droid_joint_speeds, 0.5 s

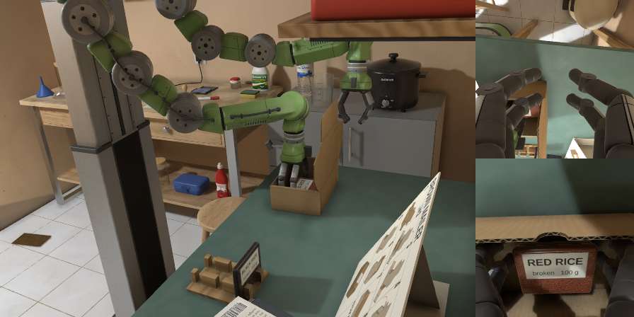R joints -33 29 2 61 143 115 85, 496 83 31, -4 0 -100, -1 100 0, 103, tips 19 -59 146, 18 59 147, -18 61 146, -18 -60 146. L joints 16 33 33 34 144 129 -60, 627 314 174, 0 -18 -98, 100 2 0, 32, tips 18 24 147, 18 -24 146, -18 -24 147, -18 24 147. Torso joints 815. Base. Camera 911 -1050 672, -43 81 -41, 90 43 -9

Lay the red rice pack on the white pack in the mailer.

[0.00, 0.00, 0.00, 0.00, 0.00, 0.00, 0.00, 0.04, 0.000, -0.021, 0.001, 0.000, 0.024, 0.001, 0.000, 0.024, 0.006, 0.000, -0.024, 0.006, 0.00, 0.00, 0.00, 0.00, 0.00, 0.00, 0.00, 0.74, 0.000, 0.000, 0.000, 0.000, 0.000, 0.000, 0.000, 0.000, 0.000, 0.000, 0.000, 0.000, 0.000, 0.000, 0.000, 0.000]
